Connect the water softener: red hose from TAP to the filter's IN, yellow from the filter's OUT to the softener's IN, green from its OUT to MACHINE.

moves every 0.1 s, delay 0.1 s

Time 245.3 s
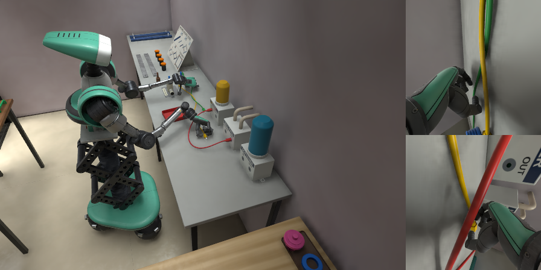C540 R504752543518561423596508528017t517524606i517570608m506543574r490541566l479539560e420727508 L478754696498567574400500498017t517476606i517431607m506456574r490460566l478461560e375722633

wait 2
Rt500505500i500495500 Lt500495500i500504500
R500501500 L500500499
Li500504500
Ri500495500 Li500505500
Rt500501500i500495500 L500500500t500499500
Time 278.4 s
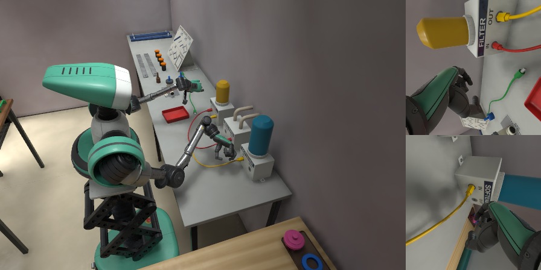C540 R528730472500562421600507506017t517525607i517570608m506543574r490540566l479540559e464719439 L485712611481561577402492482017t517475607i517430608m507456574r490460566l479461559e393710569

B500522500
B500527499
B500532499
B500536500
B500540500
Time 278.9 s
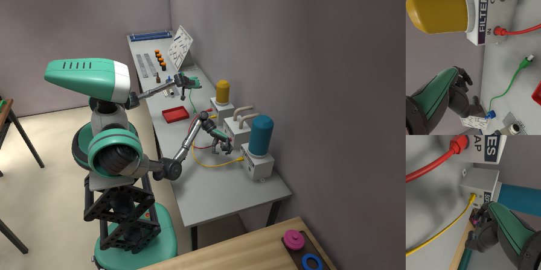C540 R523730487500562421600507506017t517525607i517570608m506543574r490540566l479540559e459719453 L480712626481561577402492482017t517475607i517430608m507456574r490460566l479461559e388710583

B500544500
B500548499
B500550499
B500553499
B500555500
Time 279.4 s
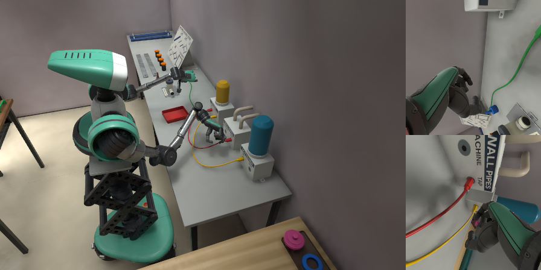C540 R516730508500562421600507505017t517525607i517570608m506543574r490540566l479540559e450719477 L473713647481561577402492482017t517475607i517430608m507456574r490460566l479461559e380710607

B500558500
B501559499
B501560499
B500560499
B500560500
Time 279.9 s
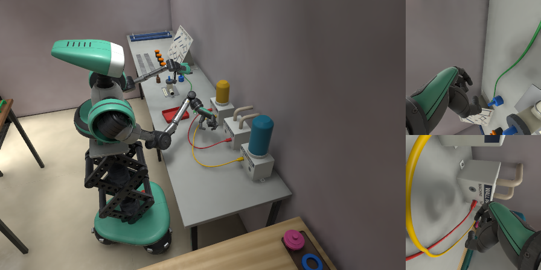C540 R506730537500562421600507505017t517525607i517570608m506543574r490540566l479540559e440719506 L464713677481561577402492482017t517475607i517430608m507456574r490460566l479461559e370710637

B500560500
B500559500
B500558499
B500556499
B500554499
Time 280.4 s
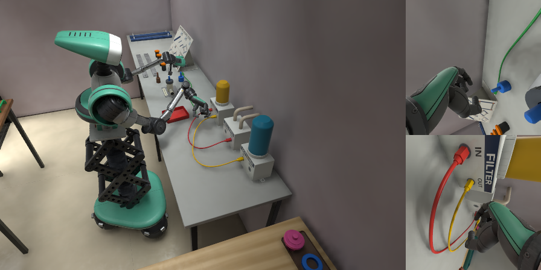C540 R496730567499562421600507505017t517525607i517570608m506543574r490540566l479540559e430719535 L454713706481561577402492482017t517475607i517430608m507456574r490460566l479461559e360710666

B500551499
B500548500
B500545500
B500542500
B500538499
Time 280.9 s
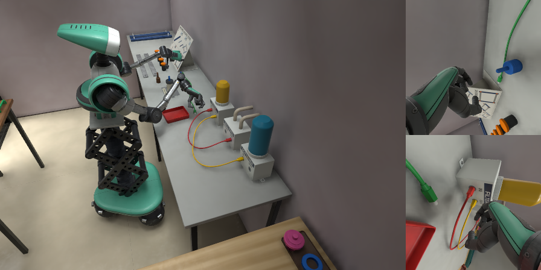C540 R487730593499562421600507505017t517525607i517570608m506543574r490540566l479540559e422719559 L445713733481561577402492482017t517475607i517430608m507456574r490460566l479461559e353710690

B500534499
B500529500
B500524500
B500519500
B500514500
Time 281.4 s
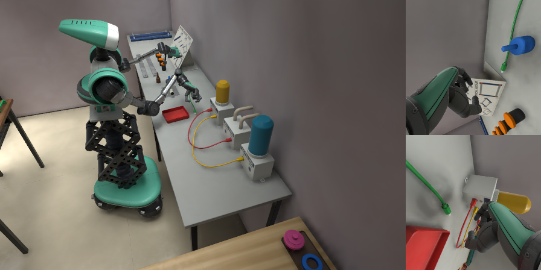C540 R483730606499561421600507505017t517525607i517570608m506543574r490540566l479540559e418719573 L441713746482561577402492483017t517475607i517430608m507456574r490460566l479461559e348710704

B500509500
hold
hold
hold
R502508500e502500497
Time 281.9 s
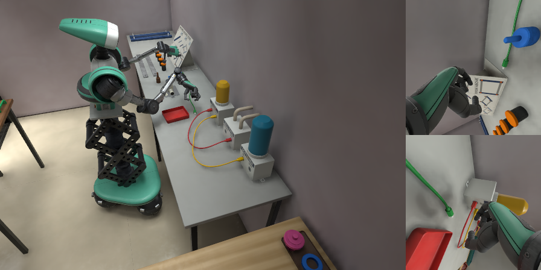C540 R482730609499562421600507505017t517525607i517570608m506543574r490540566l479540559e417719575 L440713748482561577402492483017t517475607i517430608m507456574r490460566l479461559e347710706

R504518502500499500500e505500494
R507527502500498500500e507499492
R509531501500498500500e508498492
R508530501e508497494
R506526500500499500500e507497495
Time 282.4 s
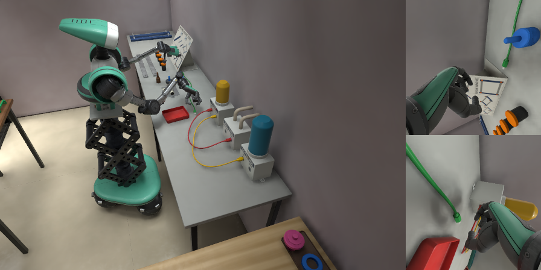C540 R485742610501561421599508507017t517525607i517570608m506543574r490540566l479540559e421718572 L440713748482561577402492483017t517475607i517430608m507456574r490460566l479461559e347710706

R503519501e504498497
R501514500e502499498
R500512500e502500498
R500509500e502499498
R500506500e503499498
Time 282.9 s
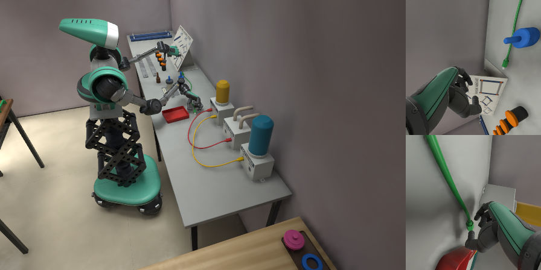C540 R486751610501561421599508508017t517525607i517570608m506543574r490540566l479540559e422717571 L440713748482561577402492483017t517475607i517430608m507456574r490460566l479461559e347710706

Re503498498
R500501499
R500500500
hold
hold
hold
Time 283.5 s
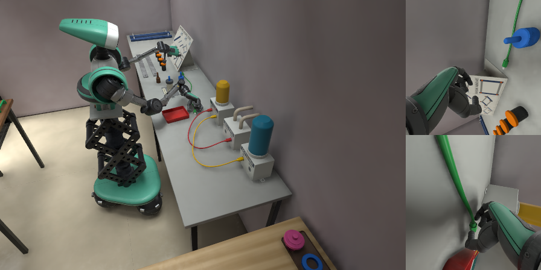C540 R486753610501561421599508508017t517525607i517569608m506543574r490540566l479540559e423716570 L440713748482561577402492483017t517475607i517430608m507456574r490460566l479461559e347710706

R499500499t500504500i500495500
R499501498e503499496
Rt500504500i500495500
R500500499i500495500
Rt500502500i501495500
Rt500502500i501495500e503498498
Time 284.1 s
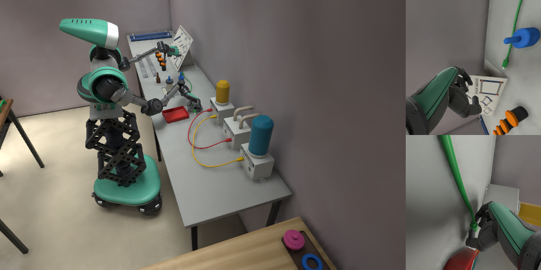C540 R486753609501561421599508508009t517529607i518563608m506543574r490540566l479540559e424716569 L440713748482561577402492483017t517475607i517430608m507456574r490460566l479461559e347710706

R500501500t500499499i500499499
Rt500502498i500497498m500500499r500500499e504497497
Rt501505497i501495496m500500497r500500497l500500497
R500501499t501506498i501494497e504497497
Rt501503499i501496499m500500497r500500497
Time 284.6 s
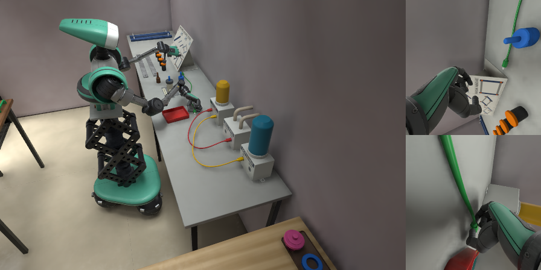C540 R486753609502562421599508508007t517530606i518561607m507544572r490540564l479540557e426715568 L440713748482561577402492483017t517475607i517430608m507456574r490460566l479461559e347710706

Rt501503498i501495498m500500497r500500497l501501498
Rt501504498m500500497l501501498
Rt501505497i501494497m500500497r500500497l501501498
R501499500t501507497i502492496m500500497r500500497l500500498
R501491500t502513493i503486492m500500497r500501497l500500498e505496497
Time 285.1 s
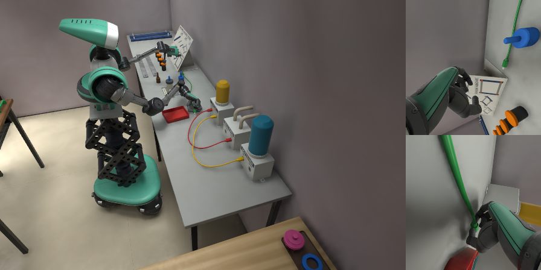C540 R486753609501562421599508508006t518532606i519561607m507544567r490540559l479541554e426714568 L440713748482561577402492483017t517475607i517430608m507456574r490460566l479461559e347710706

R500481500t501517491i503482490m500500497l500500498e508493496
R499469499i502482489m500500497e508493495
R497461501500499500500t502519489i501480488m500501498r500501499l500501498e494504503
R494460500t502520489m500501498r499501499e479515512
R491464498e473517517
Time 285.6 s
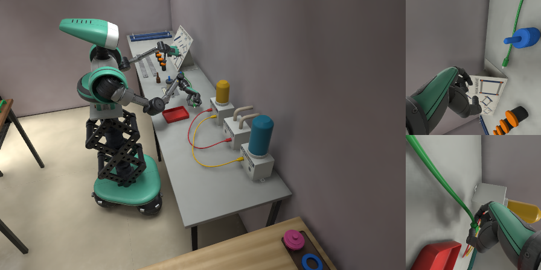C540 R485738609503562422599507509006t519531607i518560608m507544564r490541557l478541551e425715569 L440713748481561577402492483017t517475607i517430608m507456574r490460566l479461559e347710706

R492471497e479511515
R494479498499501500500t501521487r500501499e486506512
R496489498e492503507
hold
hold
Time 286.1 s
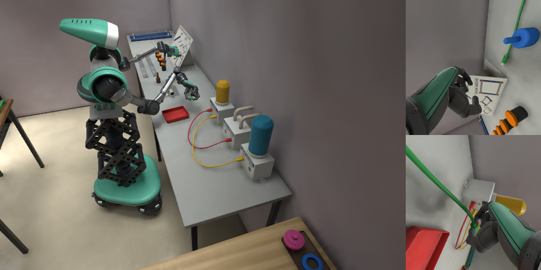C540 R482728608502562421599507508006t518531607i518560608m507545563r490542556l478542551e418719573 L440713748482561577402492483017t517475607i517430608m507456574r490460566l479461559e347710706

hold
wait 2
R500500501
R500499501
R500499501
hold
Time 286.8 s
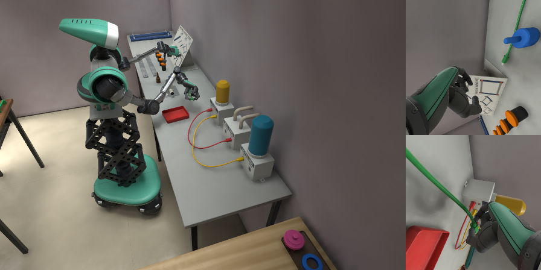C540 R482728608502561421599507508006t518531607i518560608m507545563r490542556l478542551e418718574 L440713748482561577402492483017t517475607i517430608m507456574r490460566l479461559e347710706

hold
hold
B500498500
B500491500
B500480500
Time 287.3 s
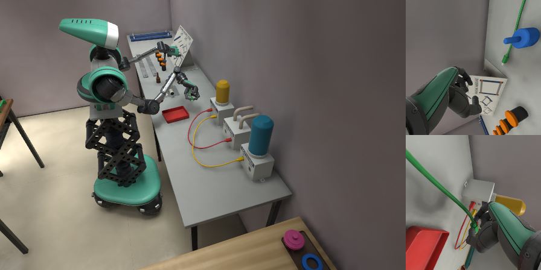C540 R483728608502561421599507508006t518531607i518560608m507545563r490542556l478542551e418718573 L440713748482562577402492483017t517475607i517430608m507456574r490460566l479461559e348710705

B500470501
B500461501
B500453501
B500446501
B500441501
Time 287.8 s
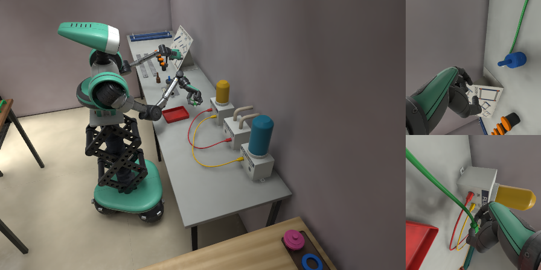C540 R489728588502561421599507508006t518531607i518560608m507545563r490542556l478542551e425718552 L447713727481561577402492482017t517475607i517430608m507456574r490460566l479461559e354710684

B500437501
B501435501
B501434501
B500435501
B500438501
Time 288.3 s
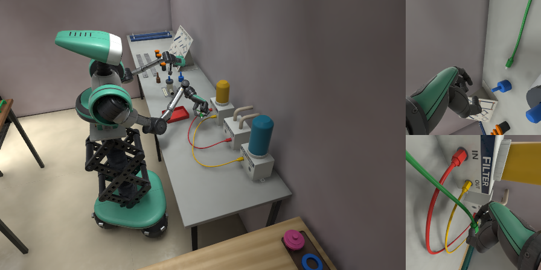C540 R501728555502561421599508508006t518531607i518560608m507545563r490542556l478542551e437718520 L458713695481561577402492482017t517475607i517430608m507456574r490460566l479461559e365710652

B500442501
B500448501
B500455501
B500463500
B500472500
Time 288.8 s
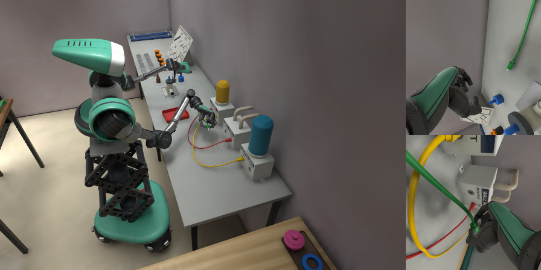C540 R509728530502561421599508509006t518531607i518560608m507545563r490542556l478542551e445718496 L466712670481561577402492482017t517475607i517430608m507456574r490460566l479461559e373710627

B500482500
R499499502500500500500
hold
hold
hold
